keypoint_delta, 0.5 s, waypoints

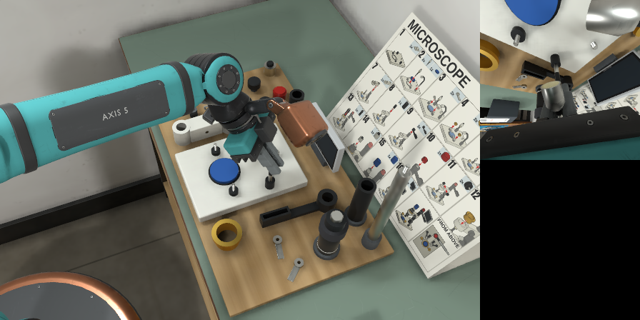R 62 751 514, 51 84 -20, 36 0 93, 8. Camera 864, -1 82 57, 100 1 0

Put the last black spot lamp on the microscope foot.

R500519500502501507496501492
